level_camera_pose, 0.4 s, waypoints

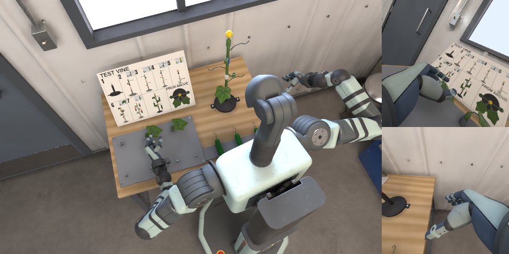R 351 1186 812, -64 76 -9, 13 22 97, 81, tips 13 -10 103, 18 89 104, 3 90 105, -11 90 102. L -253 1273 608, 28 5 96, 94 16 -29, 12, tips 13 -22 104, 13 -57 105, 5 -36 62, -8 -33 55. Base. Camera 2091, -6 89 46, 100 7 0
R588796453436576491513522597081t500500500i500500500m500500500r500500500 L437818402528505596594516471012t500500500i500500500m500500500r500500500 B500500500

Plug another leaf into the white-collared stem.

L425826398494529596599515502012
